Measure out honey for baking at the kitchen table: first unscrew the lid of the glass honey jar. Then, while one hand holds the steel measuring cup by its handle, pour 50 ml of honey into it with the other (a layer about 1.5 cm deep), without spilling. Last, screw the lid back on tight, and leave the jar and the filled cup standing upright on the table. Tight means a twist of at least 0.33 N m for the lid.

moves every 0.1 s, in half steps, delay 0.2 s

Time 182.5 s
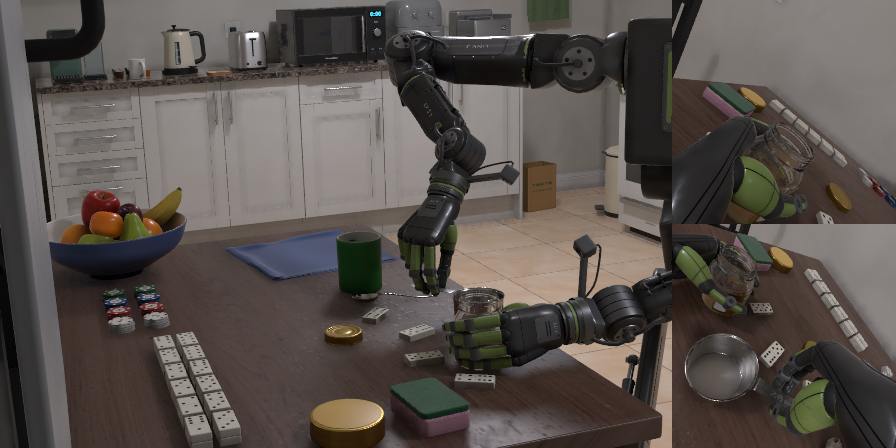C513 R539609606501600500437500422014t515532624i524561625m506561625r490540562l479540556e539526693 L543612565412519544547512587043t515488626i521425624m504434626r488428622l473421609e668584569

L502492501
Rr500501497l500500498 L502470501e508504497
L504444502e515500487
L507434510494502499500e516488470
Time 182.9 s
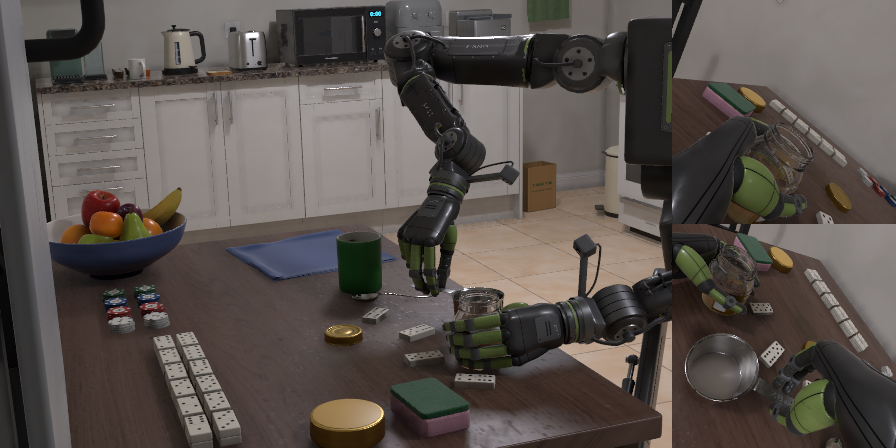C513 R539609606501600500437500422014t515532624i523561625m507561625r490540559l479540554e539526693 L543611565413519544547511588043t515488626i521425624m504434626r488428622l472421609e668584569

Rr499501499l500501498 L512440518486504498500e512474457
L516454527480506496500
L521470536475506493500
Rr500502499 L524484544471508491500
